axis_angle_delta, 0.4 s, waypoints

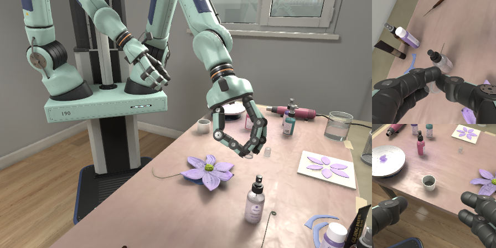R 357 199 963, 29 63 -72, 91 -42 0, 79, tips 0 -52 176, 15 50 178, -15 50 178. L 795 298 899, 64 8 -76, -34 -86 -38, 0, tips 0 14 175, 15 2 173, -15 -19 178. Camera 1217 9 1180, -87 28 -41, 31 95 1

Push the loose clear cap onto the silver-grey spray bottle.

right position: 0.0 0.1 -0.1; gripper: 8.0; thumb: 0.0 0.0 0.0; index: 0.0 0.0 0.0; middle: 0.0 0.1 0.0
left position: 0.0 -1.8 1.5; rotation: 0.27 -0.07 0.96 5.4; thumb: 0.0 -1.6 -0.7; index: 0.0 0.4 -0.3; middle: 0.0 2.3 -1.0
